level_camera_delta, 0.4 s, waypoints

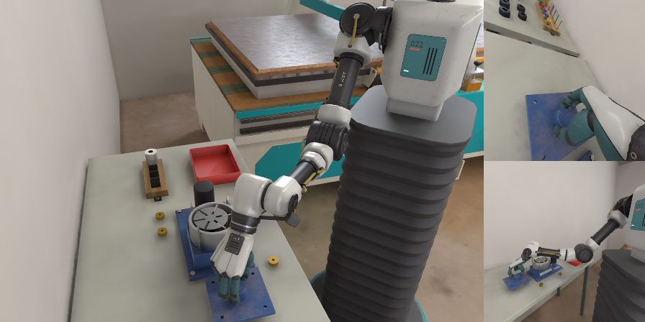R -12 692 569, 1 100 1, -45 1 -89, 31, tips 16 24 124, 23 70 125, 5 70 126, -10 43 56, -22 42 51. Base. Camera 754, 0 53 85, 100 1 0

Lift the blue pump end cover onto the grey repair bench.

R502534492499500501485t502534487i498483495m500482493r500500500l500500500 B500500500
